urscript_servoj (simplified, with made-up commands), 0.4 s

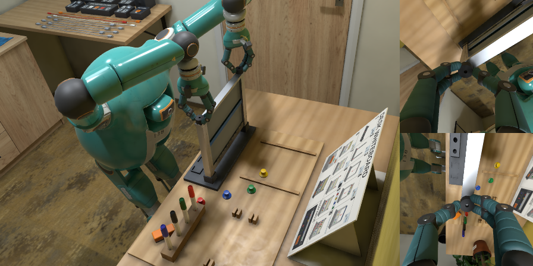R joints 153 67 -100 107 131 -88 56, 399 -122 304, 1 1 -100, 98 18 1, 16, tips 0 -18 145, 12 15 146, -12 17 147. L joints 127 70 -67 108 -58 106 -55, 397 161 302, -2 1 -100, -62 -79 0, 17, tips 0 18 145, 12 -17 146, -12 -15 146. Torso joints 431. Base. Camera 901 -824 980, -45 61 -65, 86 48 -14
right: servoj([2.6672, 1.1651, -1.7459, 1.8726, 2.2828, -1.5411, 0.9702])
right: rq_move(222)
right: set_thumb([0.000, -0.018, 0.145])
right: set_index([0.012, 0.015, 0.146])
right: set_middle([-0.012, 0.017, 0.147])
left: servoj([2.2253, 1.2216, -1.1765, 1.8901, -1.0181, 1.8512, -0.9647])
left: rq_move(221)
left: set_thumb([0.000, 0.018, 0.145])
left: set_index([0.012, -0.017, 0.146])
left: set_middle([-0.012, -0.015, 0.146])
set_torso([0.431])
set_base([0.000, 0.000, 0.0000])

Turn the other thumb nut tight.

right: servoj([2.7150, 1.1571, -1.8033, 1.8748, 2.2917, -1.5126, 1.8630])
right: rq_move(252)
right: set_thumb([0.000, 0.002, 0.136])
right: set_index([0.012, -0.001, 0.139])
right: set_middle([-0.012, -0.001, 0.140])
left: servoj([2.2068, 1.2132, -1.1429, 1.8963, -1.0318, 1.8700, -1.8579])
left: rq_move(250)
left: set_thumb([0.000, -0.001, 0.137])
left: set_index([0.012, -0.002, 0.140])
left: set_middle([-0.012, 0.000, 0.140])
set_base([0.000, 0.000, -0.0001])
